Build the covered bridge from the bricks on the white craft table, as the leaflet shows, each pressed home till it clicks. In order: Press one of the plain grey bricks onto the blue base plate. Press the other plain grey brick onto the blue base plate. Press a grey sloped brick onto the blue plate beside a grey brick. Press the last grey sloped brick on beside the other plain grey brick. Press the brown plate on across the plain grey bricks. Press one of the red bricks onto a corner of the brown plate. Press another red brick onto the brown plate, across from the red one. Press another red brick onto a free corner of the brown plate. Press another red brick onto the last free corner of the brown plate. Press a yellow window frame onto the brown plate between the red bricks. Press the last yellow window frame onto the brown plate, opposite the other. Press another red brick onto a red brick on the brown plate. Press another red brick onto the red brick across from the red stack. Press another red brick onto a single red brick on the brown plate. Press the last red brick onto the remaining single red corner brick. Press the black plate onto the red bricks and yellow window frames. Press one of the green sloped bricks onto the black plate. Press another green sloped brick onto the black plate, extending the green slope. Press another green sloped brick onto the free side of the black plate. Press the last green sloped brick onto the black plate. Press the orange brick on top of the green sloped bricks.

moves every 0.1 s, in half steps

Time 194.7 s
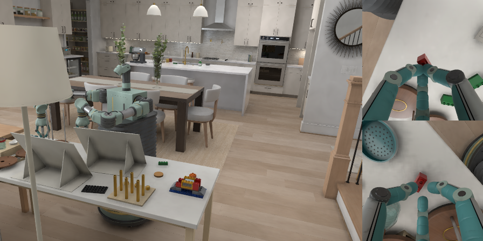C517 R246697753499600500599501489018t500483647i515509647m486509647e262627822 L334681720500600500569500427000t500508647i505497647m494496647e389636679

hold
hold
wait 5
R500496500
hold
hold
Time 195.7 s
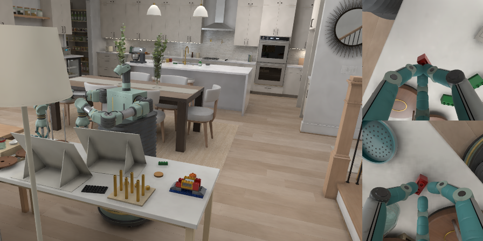C517 R246699753499600500599501489018t500483647i515509647m486509647e262628821 L334681720500600500569500427000t500508647i505497647m494496647e389636679

hold
Rt500504500i496498500m503498500
R504496500t500505500m504497500
Rt500505500i496497500m504497500
Rt500505500i495497500m504497500
Rt500505500i495497500m505497500
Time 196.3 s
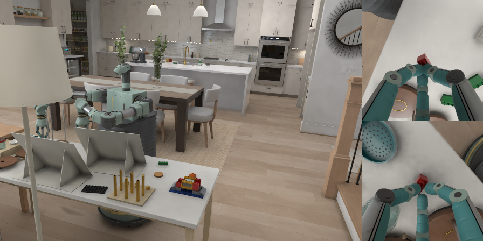C517 R246699753499600500599501489009t500488647i511506647m489506647e262628821 L334681720500600500569500427000t500508647i505497647m494496647e389636679

Rt500505500i495497500m505498500
Rt500505500i495497500m505497500
Rt500502499i496498498m503498498
Rt500507497i491495495m509495495
Rt500511495i487493492m513492492
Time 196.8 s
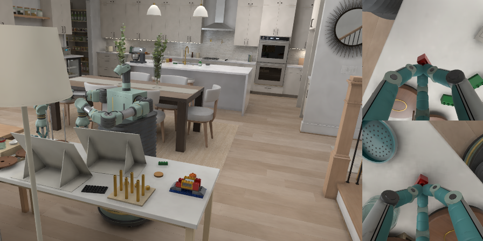C517 R246699753499600500599501489000t500492647i506504647m493504647e262628821 L334681720500600500569500427000t500508647i505497647m494496647e389636679

Rt500511495i487492492m513492492
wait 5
R503494502 L498494499
R503474502 L479474496
R505448503 L453452492499502502500
R513422510498500499500 L435436491499504502500
